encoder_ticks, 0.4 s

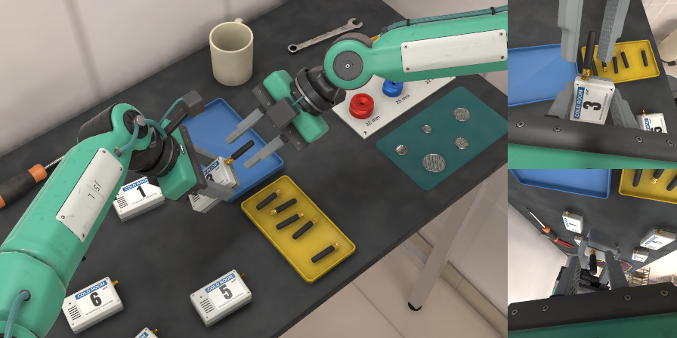R joints -62 120 52 106 138 -32 -81, 622 -228 996, 32 70 -64, -92 5 -40, 35. L joints 104 -2 -119 61 -21 57 101, 628 -182 960, -27 -58 -77, -91 42 0, 49. Torso joints 579. Camera 193 161 1788, 41 -39 -83, -69 -72 0
1346,3418,2642,3255,3613,1683,1127,35,3233,2030,689,2747,1810,2697,3200,49,579

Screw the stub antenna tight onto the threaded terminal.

1342,3415,2645,3256,3608,1684,916,0,3232,2030,689,2747,1810,2696,3200,36,580
